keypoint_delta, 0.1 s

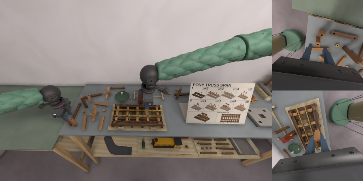R 61 478 384, 0 100 0, -1 0 -100, 18. L -431 594 383, 1 100 0, 2 0 100, 36. Base. Head 1 43. Camera 1594, 0 69 73, 100 0 0

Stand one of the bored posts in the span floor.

R499505498500500483500500518 L500500500 B500500500 E499500
